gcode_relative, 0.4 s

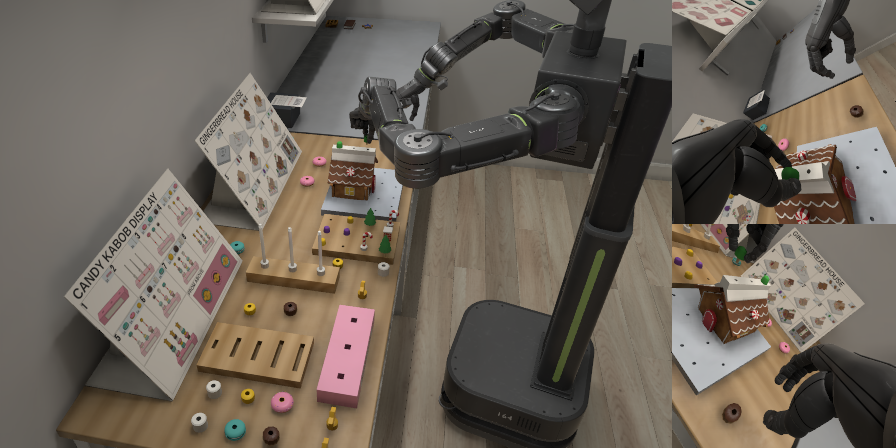R 499 -118 163, 0 0 -100, 88 47 0, 30, tips 13 18 104, 20 60 105, 6 61 105, -8 34 55, -18 33 50. L 531 102 203, 1 0 -100, -69 73 0, 6, tips 13 -26 104, 13 -52 105, 6 -38 54, -9 -35 48, -18 -35 44. Base. Camera 37 1373 969, 33 -71 -62, -91 -41 -1

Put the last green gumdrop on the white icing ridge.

T1 G91 G1 X-0.1 Y-0.1 Z0.0 A0.0 B0.0 C0.0 S29.8
T2 G91 G1 X1.0 Y-6.4 Z-10.8 A0.0 B0.0 C0.0 S0.0
T2 M100 (thumb) -0.6 0.3 0.0
T2 M100 (index) -0.8 -0.4 0.1
